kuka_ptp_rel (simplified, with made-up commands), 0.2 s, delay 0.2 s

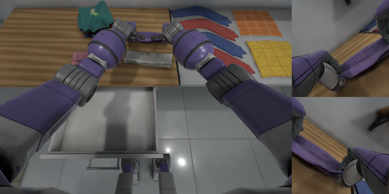R joints 77 11 -48 54 3 -45 49, 730 -103 780, 27 -1 -96, 96 -5 27, 2, tips 17 41 122, 21 59 125, 4 58 125, -13 56 122. L joints 76 3 -35 46 3 -39 30, 740 71 780, 28 -2 -96, -96 6 -28, 4, tips 17 -40 122, 21 -59 125, 4 -59 124, -12 -56 122. Torso joints 406. Base. Head 0 66. Camera 153 0 1263, 41 0 -91, 0 -100 0

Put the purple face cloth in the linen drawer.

R: PTP_REL {A1 -0.41, A2 0.59, A3 0.13, A4 1.50, A5 -0.53, A6 -0.33, A7 0.38}
R: GRIP(0.0)
L: PTP_REL {A1 -0.65, A2 0.23, A3 0.18, A4 1.63, A5 -1.29, A6 -0.47, A7 1.08}
L: GRIP(0.0)
